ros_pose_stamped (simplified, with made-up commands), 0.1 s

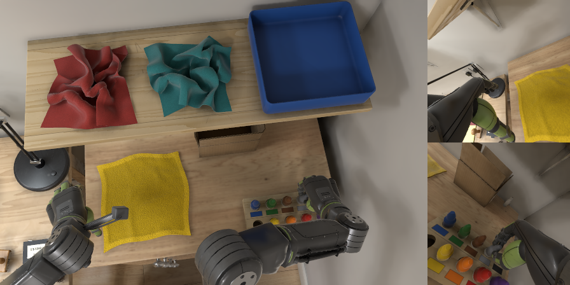R 258 -582 74, 4 -2 -100, 94 -34 4, 9, tips 15 34 124, 23 58 125, 6 58 125, -10 43 56, -22 42 51. L 482 -94 177, 0 0 -100, -100 0 0, 96, tips 15 12 123, 21 -106 124, 4 -106 125, -13 -107 122, -28 -104 102. Base. Camera 230 -273 1044, 27 -17 -95, -50 -87 1
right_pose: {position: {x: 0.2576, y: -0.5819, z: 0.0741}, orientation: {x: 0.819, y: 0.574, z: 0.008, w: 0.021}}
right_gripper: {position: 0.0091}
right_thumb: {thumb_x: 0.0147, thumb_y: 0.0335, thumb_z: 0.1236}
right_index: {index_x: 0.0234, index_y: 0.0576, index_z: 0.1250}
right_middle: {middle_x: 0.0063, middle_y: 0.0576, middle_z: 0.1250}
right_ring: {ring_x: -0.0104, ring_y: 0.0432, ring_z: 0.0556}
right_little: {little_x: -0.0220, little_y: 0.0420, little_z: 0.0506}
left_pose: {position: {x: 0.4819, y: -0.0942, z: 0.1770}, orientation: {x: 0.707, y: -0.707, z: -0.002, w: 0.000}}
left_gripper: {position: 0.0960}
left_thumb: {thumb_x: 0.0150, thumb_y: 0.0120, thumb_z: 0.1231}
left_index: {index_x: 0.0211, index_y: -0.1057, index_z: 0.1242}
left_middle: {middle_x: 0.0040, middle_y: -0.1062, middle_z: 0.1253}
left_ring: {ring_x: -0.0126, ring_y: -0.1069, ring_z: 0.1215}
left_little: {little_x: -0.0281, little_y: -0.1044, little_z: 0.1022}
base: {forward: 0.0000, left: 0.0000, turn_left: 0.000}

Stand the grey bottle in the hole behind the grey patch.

right_pose: {position: {x: 0.2568, y: -0.5819, z: 0.0687}, orientation: {x: 0.819, y: 0.574, z: 0.008, w: 0.020}}
right_gripper: {position: 0.0000}
right_thumb: {thumb_x: 0.0152, thumb_y: 0.0456, thumb_z: 0.1197}
right_index: {index_x: 0.0220, index_y: 0.0507, index_z: 0.1224}
right_middle: {middle_x: 0.0060, middle_y: 0.0519, middle_z: 0.1222}
right_ring: {ring_x: -0.0106, ring_y: 0.0435, ring_z: 0.0554}
right_little: {little_x: -0.0217, little_y: 0.0420, little_z: 0.0506}
left_pose: {position: {x: 0.4819, y: -0.0939, z: 0.1771}, orientation: {x: 0.707, y: -0.707, z: -0.002, w: 0.000}}
base: {forward: 0.0000, left: 0.0001, turn_left: 0.000}
